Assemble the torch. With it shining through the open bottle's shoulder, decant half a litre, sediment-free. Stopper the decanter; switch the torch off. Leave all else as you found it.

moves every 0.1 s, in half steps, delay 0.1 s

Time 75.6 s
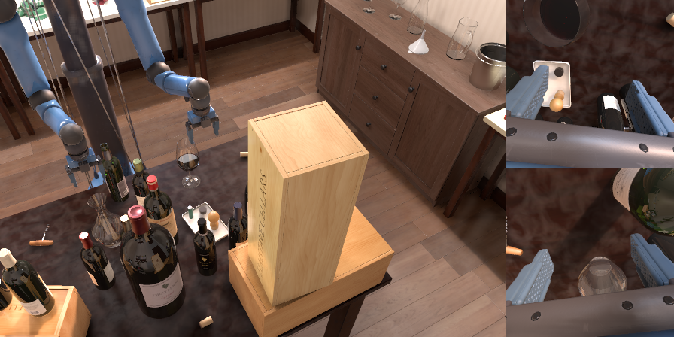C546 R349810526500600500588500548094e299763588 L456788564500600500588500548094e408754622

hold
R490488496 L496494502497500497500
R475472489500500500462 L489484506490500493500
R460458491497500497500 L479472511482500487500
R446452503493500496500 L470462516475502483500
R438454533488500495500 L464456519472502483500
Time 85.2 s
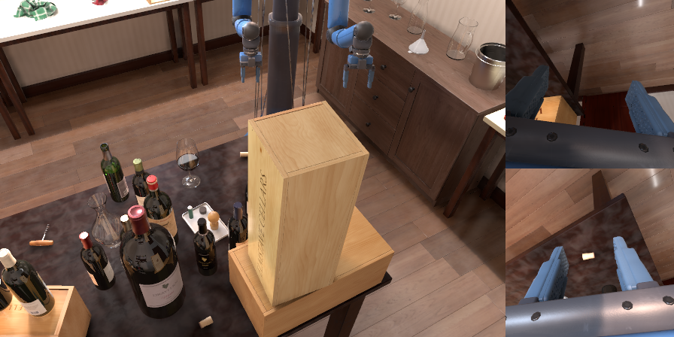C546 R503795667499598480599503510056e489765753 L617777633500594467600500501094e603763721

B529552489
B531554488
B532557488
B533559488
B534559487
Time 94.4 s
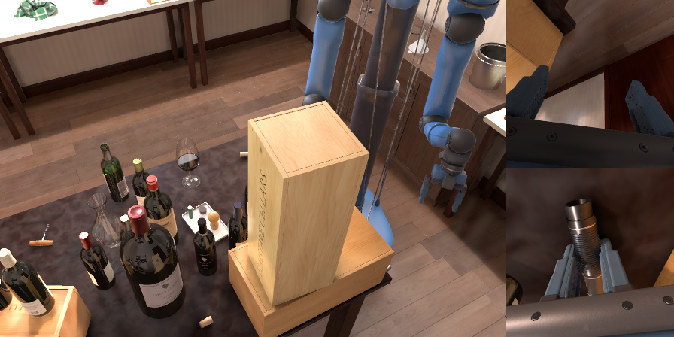C546 R539856506491599491566500425027e563757577 L655777473489594469595500468094e672763559

R500476500
R500452500
R503430503499502499500
R507416504494504497500
R520426507487514491500
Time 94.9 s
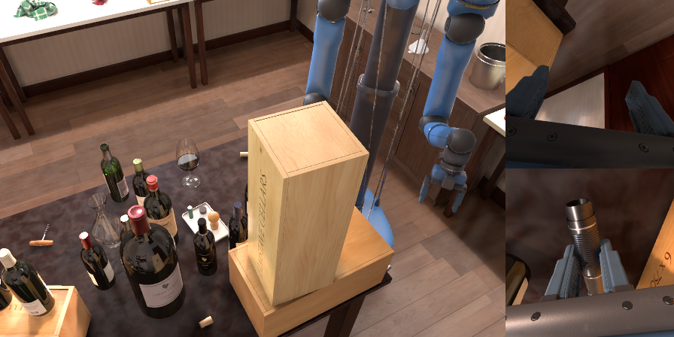C546 R539844506491599490565498424027e565760583 L655777473489594469595500468094e672763559

R535444512479524484500
R546454517472532477500
R554454521470536473500
R552454525476534470500
R548456524480530471500
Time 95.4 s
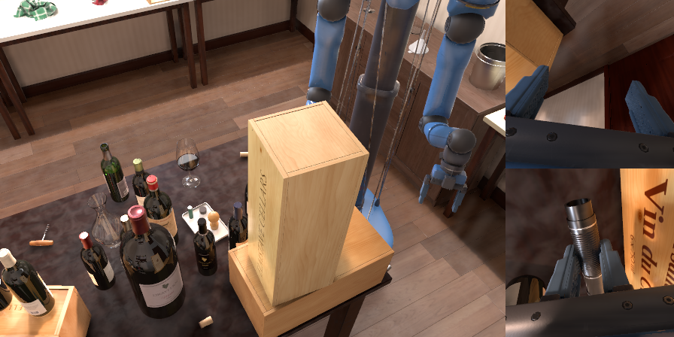C546 R551829511504595469540470413027e570765603 L655777473489594469595500468094e672763559

R538464521484526475500
R531470517487520478500
R525474514490516481500
R523476513492516482500
R531472517493518478500
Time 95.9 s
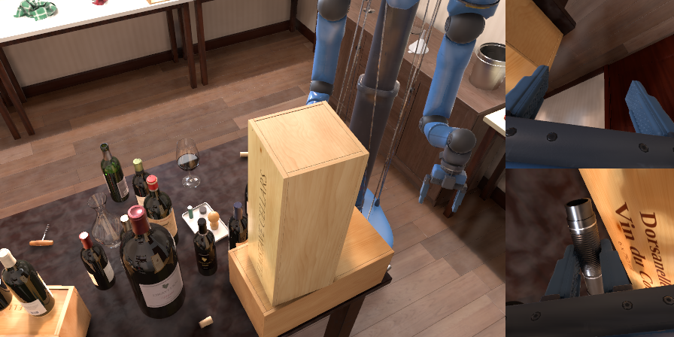C546 R560820516517588456512453412027e574766617 L655777473489594469595500468094e672763559

R539464519493522472500
R548456521492528464500
R555450522493532454500
R565444521496532445500
R572440516500532441500
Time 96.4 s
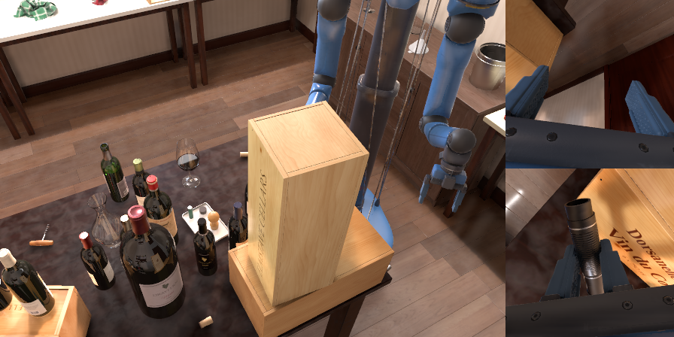C546 R575806522535574443467453418027e579764632 L655777473489594469595500468094e672763559

R577442507505530435500
R579446501510526431500
R576450493513520434500
R572456489515514438500
R562464488517510445500
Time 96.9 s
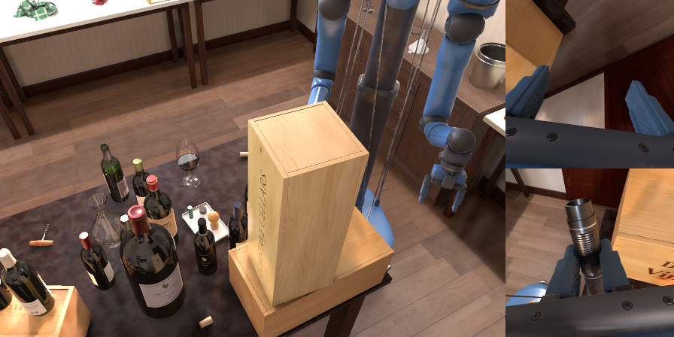C546 R594793522558553439433490427027e579763636 L655777473489594469595500468094e672763559

R552468487517506454500
R542474489514504464500
R531480493511504472500
R521486495510502480500
R514492496506500487500
